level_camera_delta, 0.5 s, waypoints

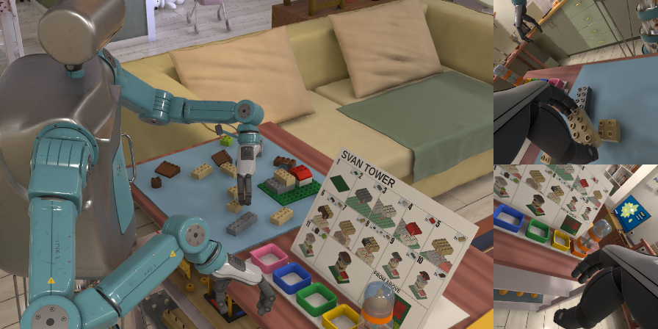R -4 904 998, 0 100 0, 100 0 8, 57, tips 15 10 124, 21 83 125, 4 83 125. L -2 984 1537, 0 100 0, -2 0 100, 58, tips 15 -9 124, 21 -82 125, 4 -82 125. Base. Camera 1852, 0 50 87, 100 -1 0

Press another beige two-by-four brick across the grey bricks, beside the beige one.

R500500500500500500499t500499500i500500500m500500500 L566489579501452499485t501474496i500515498m500510498 B500500500
